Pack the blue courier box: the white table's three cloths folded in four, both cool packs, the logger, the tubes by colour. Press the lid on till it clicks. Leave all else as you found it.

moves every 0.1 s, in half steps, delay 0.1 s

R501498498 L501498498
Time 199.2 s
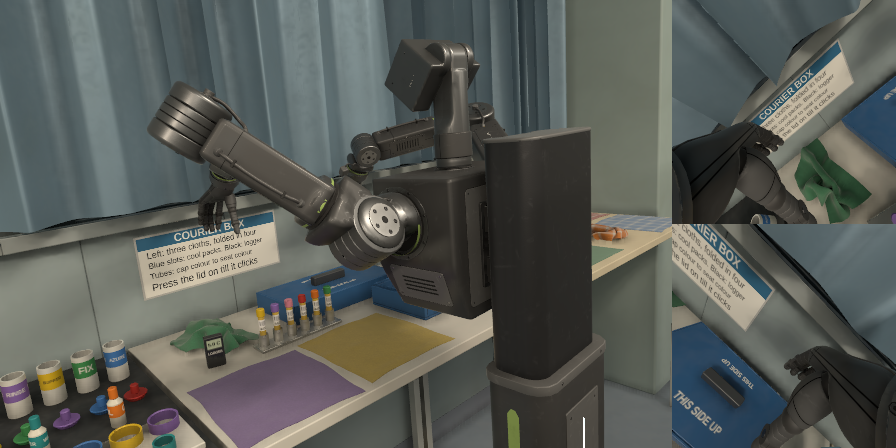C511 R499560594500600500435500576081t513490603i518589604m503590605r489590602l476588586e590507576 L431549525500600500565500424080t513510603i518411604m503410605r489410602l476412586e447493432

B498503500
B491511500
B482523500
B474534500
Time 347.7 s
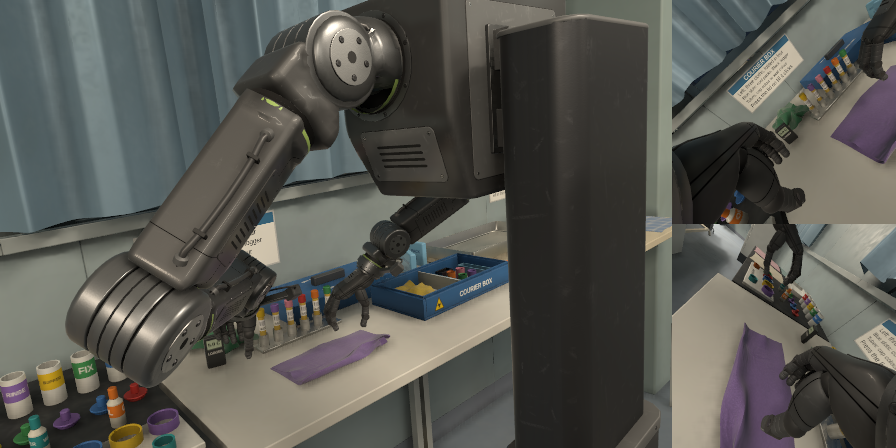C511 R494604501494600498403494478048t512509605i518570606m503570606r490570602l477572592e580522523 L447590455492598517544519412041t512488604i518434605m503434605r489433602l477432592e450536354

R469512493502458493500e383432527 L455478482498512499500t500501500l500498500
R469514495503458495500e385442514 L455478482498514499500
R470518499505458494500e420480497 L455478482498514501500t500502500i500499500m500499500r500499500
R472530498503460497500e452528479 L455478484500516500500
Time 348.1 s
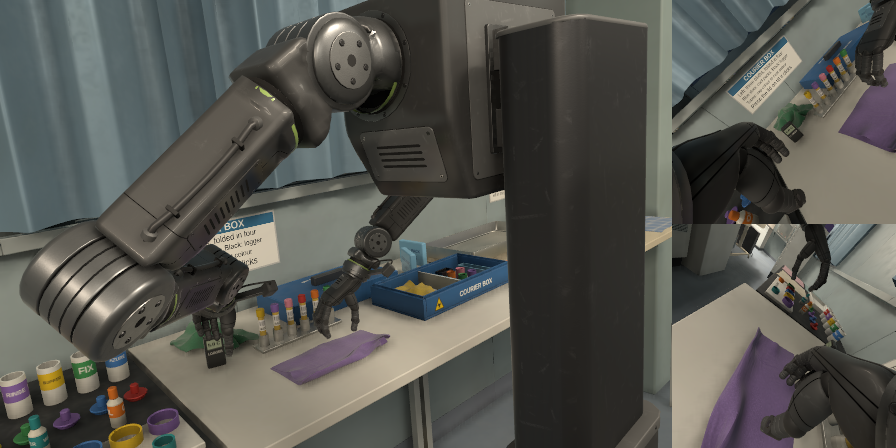C511 R489607500498600499410498456049t512508605i518570606m503570606r490570602l476572592e564514526 L439586453494598516537517409043t512489604i518433605m503433605r489432602l477430592e443528352

R475544495501462498500 L456478486500518500500i500499500m500499500r500499500l500499500
R483548491500466500500 L464480490500516500500
R489542491498474501500 L472484492500514500500
R494528494 L484490495
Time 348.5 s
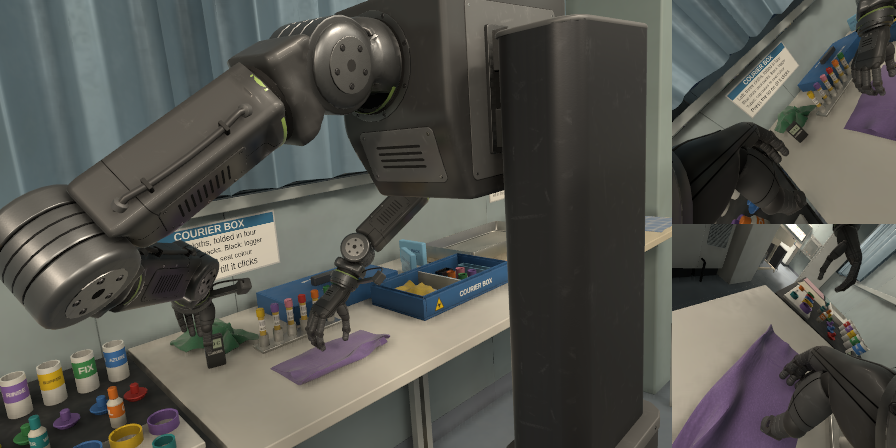C511 R486614500500600500420500440049t512508605i518570606m503570606r490570602l476572592e560523521 L433584451495599517529517406045t512490604i518432605m503432605r489431602l477429592e438520351

R499516496500492500500 L493494496
hold
hold
hold
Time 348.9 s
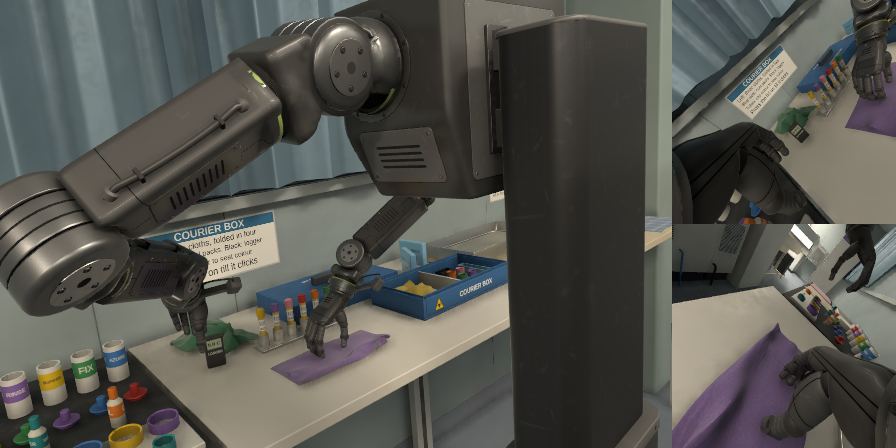C511 R485616499500600499422500437049t512508605i518570606m503570606r490570602l476572592e559525519 L432583451496598517527517405045t512490604i518432605m503432605r489431602l477429592e438518351

hold
R502498499
hold
R502496501 L504498501
R504496501
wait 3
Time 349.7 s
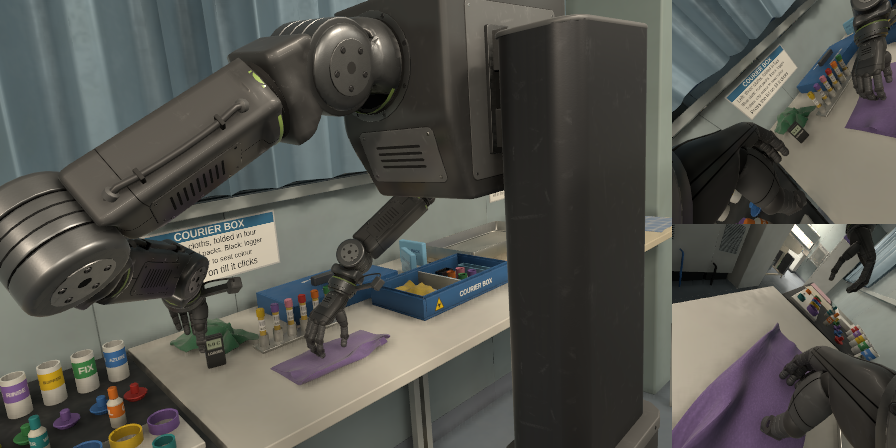C511 R486615500500600499422500437049t512508605i518570606m503570606r490570602l476572592e560525519 L432583451496598517527517405045t512490604i518432605m503432605r489431602l477429592e438518351

hold
R502502499
R502504499
R502506499
R502506499
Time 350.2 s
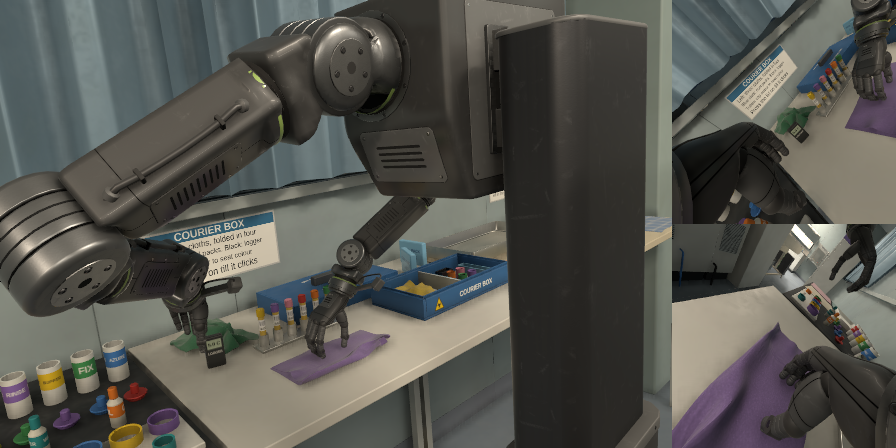C511 R486616500500600499422500438049t512508605i518570606m503570606r490570602l476572592e560526519 L432583451496598517527517405045t512490604i518432605m503432605r489431602l477429592e438518351

R502508499
R502508499
R504508499m500501500
R504508499
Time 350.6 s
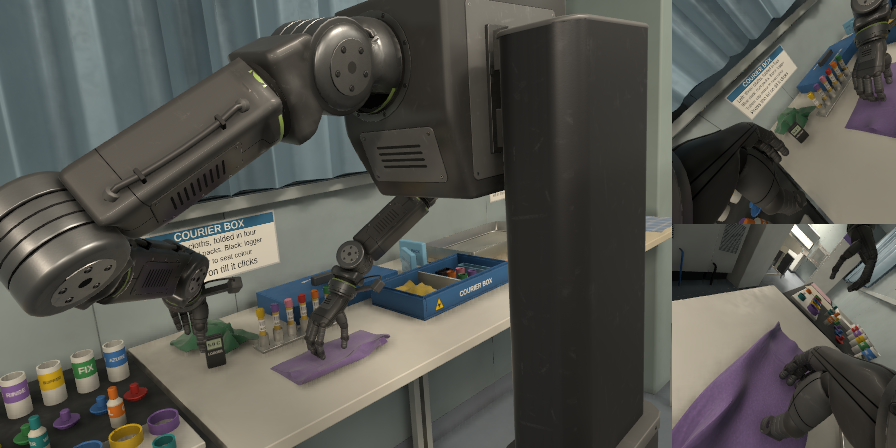C511 R485616500500600499422499437049t512508604i518570606m503569605r490570602l476572592e559526518 L432583451496598517527517405045t512490604i518432605m503432605r489431602l477429592e438518351

Ri500501500
R504506499500500500500m500502500
hold
R504504499
Ri500502499
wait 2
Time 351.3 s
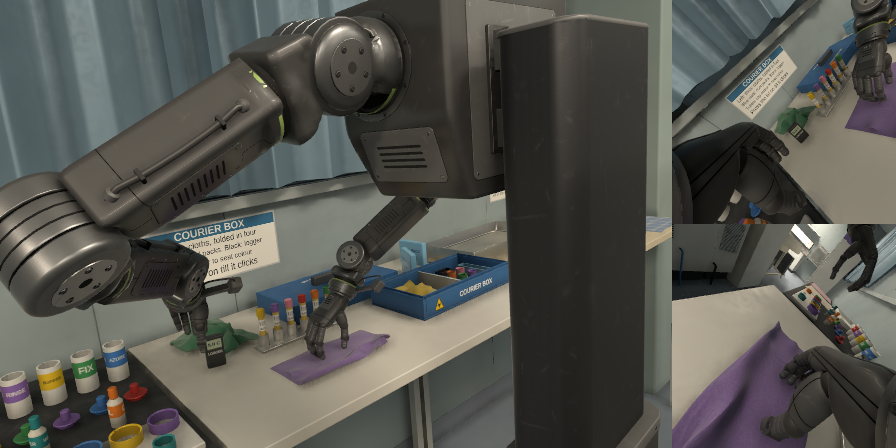C511 R485617500500600500422500438050t512508604i518571605m503570605r490570602l476572592e559526519 L432583451496598517527517405045t512490604i518432605m503432605r489431602l477429592e438518351

Rt501501500i500500501
R504506499i500499501
Rt500504500i500497500m500500501r500496500l500495500
Rt501512499i500493499m500497500r500494500l500494500
Rt501520497i500489499m500495499
Rt502523496i500488499m500493499r500496500l500497500
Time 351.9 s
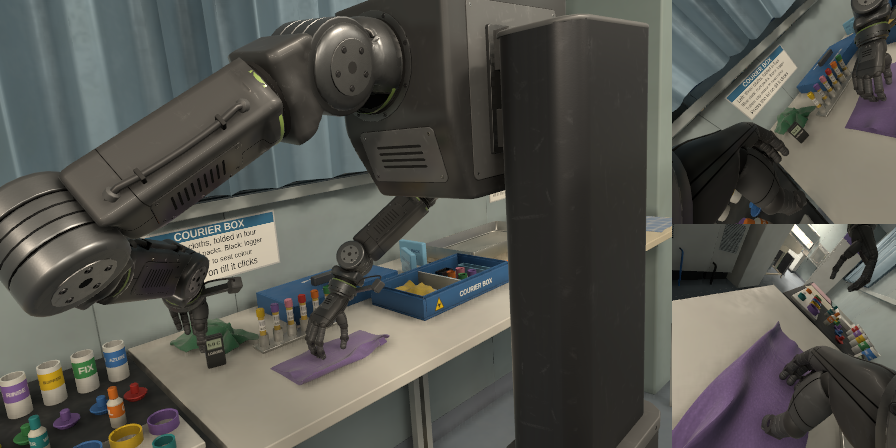C511 R485617500500600500422500438037t513517604i518565605m503568604r490565602l476567592e559526518 L432583451496598517527517405045t512490604i518432605m503432605r489431602l477429592e438518351

Rt501518496i500490499m500493499r500495500l500495500
R504504501t501512498i499490499m500492500r500493500l500493500
Rt500507499i499491499m500493500r500493500l500493500
R504506501500500500500t500505499i500493499m500494500r500494500l501494500
